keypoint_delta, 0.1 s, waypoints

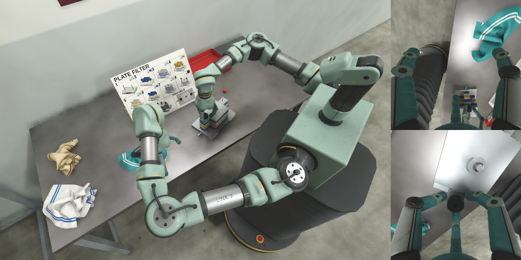R 9 785 628, 0 100 1, 67 1 -74, 42, tips 0 -29 147, 25 15 147, -25 15 147. L -164 703 376, 0 100 0, -96 0 29, 142, tips 0 82 147, 71 -41 147, -71 -41 147. Base. Camera 913, -4 82 57, 100 5 0

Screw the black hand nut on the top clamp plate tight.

R499500500484501475517500525t500501500i500500500m500500500 L500501499499499500500499504 B500500500
